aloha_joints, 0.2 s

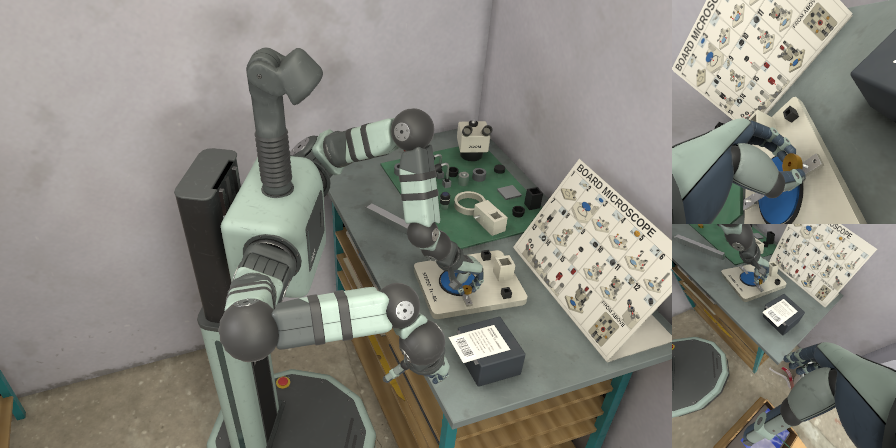R joints 162 57 27 107 63 -49 -74, 378 -307 254, -48 5 -88, 71 60 -35, 81, tips 13 -10 103, 18 89 104, 3 90 105, -11 90 102. L joints 127 -10 34 113 54 5 57, 476 118 63, 0 1 -100, -80 -60 -1, 17, tips 13 -23 104, 20 -53 105, 5 -54 105, -8 -37 47. Torso joints 705. Base. Camera 432 -1028 1209, -19 75 -64, 98 21 -4
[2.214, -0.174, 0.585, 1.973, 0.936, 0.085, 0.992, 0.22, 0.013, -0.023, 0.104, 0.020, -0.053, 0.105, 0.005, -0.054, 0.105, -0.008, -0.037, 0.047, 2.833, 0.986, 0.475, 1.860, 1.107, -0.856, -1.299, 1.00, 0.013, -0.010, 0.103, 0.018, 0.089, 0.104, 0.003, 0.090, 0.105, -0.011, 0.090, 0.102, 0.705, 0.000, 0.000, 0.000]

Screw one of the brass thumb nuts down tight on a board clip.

[2.215, -0.168, 0.581, 1.973, 0.933, 0.087, 0.984, 0.03, 0.014, -0.039, 0.099, 0.019, -0.047, 0.103, 0.005, -0.045, 0.101, -0.008, -0.036, 0.047, 2.833, 0.986, 0.475, 1.860, 1.107, -0.856, -1.299, 1.00, 0.013, -0.010, 0.103, 0.018, 0.089, 0.104, 0.003, 0.089, 0.105, -0.011, 0.090, 0.102, 0.705, 0.000, 0.000, 0.000]
